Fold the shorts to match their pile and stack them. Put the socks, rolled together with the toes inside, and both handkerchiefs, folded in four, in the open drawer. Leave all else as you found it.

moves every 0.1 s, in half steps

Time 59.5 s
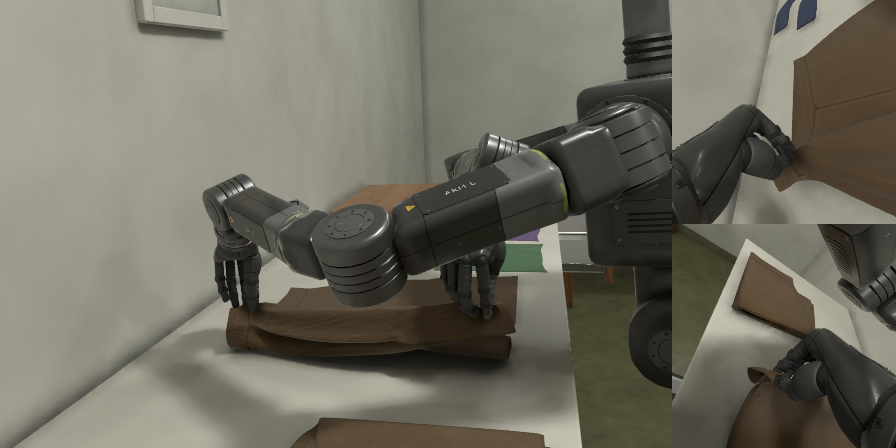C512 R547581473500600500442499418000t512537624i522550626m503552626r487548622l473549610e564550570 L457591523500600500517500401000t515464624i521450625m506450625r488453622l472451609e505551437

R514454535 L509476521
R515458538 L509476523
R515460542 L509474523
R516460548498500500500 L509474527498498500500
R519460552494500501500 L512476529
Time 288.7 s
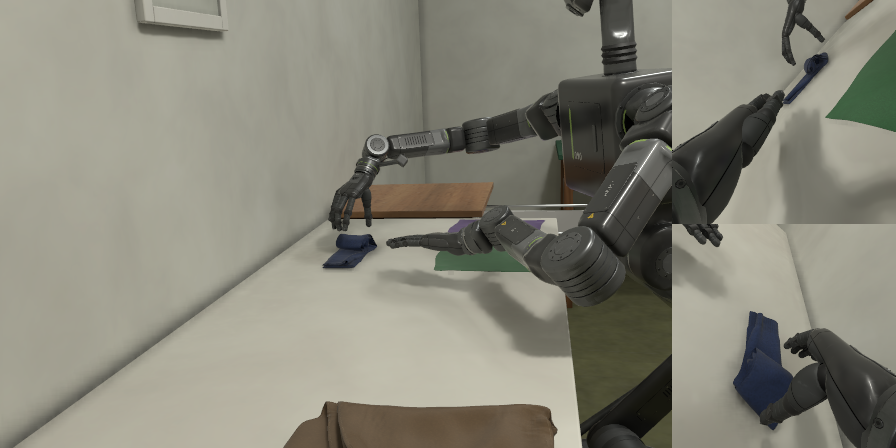C512 R507595678493599491438488422096t515490624i521603625m504604625r487604622l472601604e599545716 L542608600458587524565548440030t555396574i526356597m504347602r482355597l460377585e590577495

R502516500
R502518500
R502518500
R502520500500502502500
R502520500498502502500
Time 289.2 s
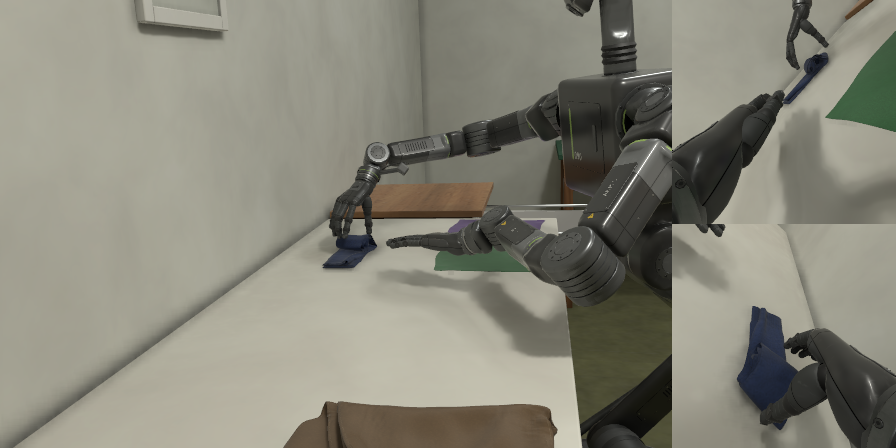C512 R506601679491599490438487423096t515490624i521603625m504604625r487604622l472601604e599547715 L542608600458587524565548440030t555396574i526356597m504347602r482355597l460377585e590577495

R502520498
R502518498
R502514498
R502510500
R502506500500502502500
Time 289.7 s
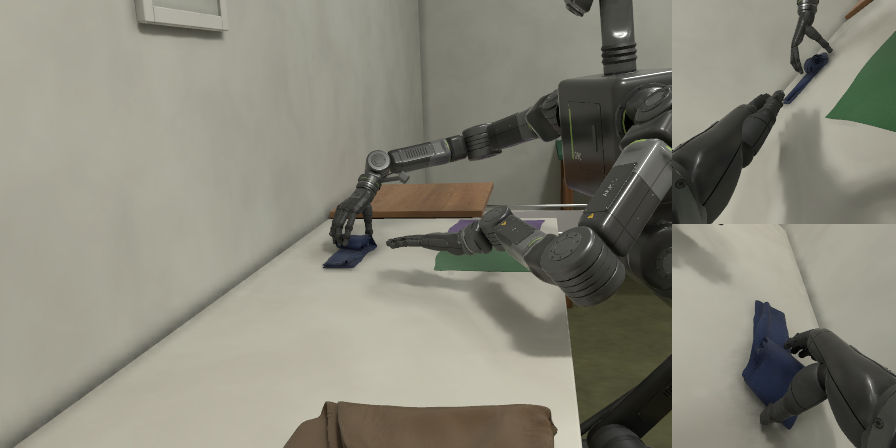C512 R506606679491599489438486423096t515490624i521603625m504604625r487604622l472601604e599550715 L542608600458587524565548440030t555396574i526356597m504347602r482355597l460377585e590577495

hold
R502498498500500500500
R502496498
hold
Rt500505501i500494501m500496501r500499500l500497501
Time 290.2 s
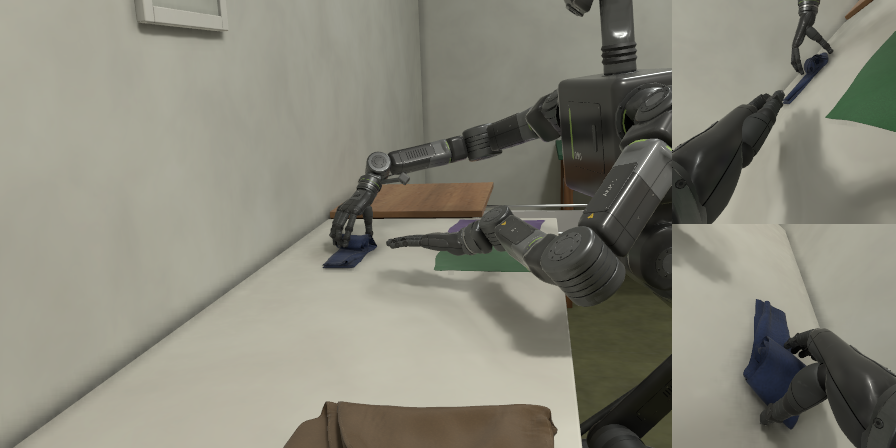C512 R506606679490599489438485423096t515490624i521603625m504604625r487604622l472601604e599550715 L542608600458587524565548440030t555396574i526356597m504346602r482355597l460377585e590577495

Rt500511501i500489501m500490501r500493500l500493503
Rt500514500i500486500m500487500r500489500l500489505
Rt500511500i500488500m500488500r500489500l500488503
R502498498t500510500i500489500m500488500r500489500l500487501
Rt500512500i500487500m500488500r500489500l500489500
